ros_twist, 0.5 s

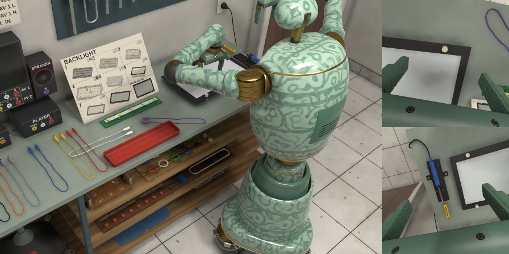R 494 -284 337, 0 0 -100, 0 100 0, 110. L 462 87 177, 2 2 -100, 5 100 2, 110. Base. Camera -701 1250 1314, 55 -50 -67, -63 -77 6

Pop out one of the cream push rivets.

right_twist: {linear: {x: 0.000, y: 0.000, z: 0.000}, angular: {x: 0.00, y: 0.00, z: 0.00}}
right_gripper: {position: 0.110}
left_twist: {linear: {x: 0.004, y: -0.001, z: -0.095}, angular: {x: -0.02, y: 0.01, z: 0.16}}
left_gripper: {position: 0.110}
cmd_vel: {linear: {x: 0.000, y: 0.000}, angular: {z: 0.000}}
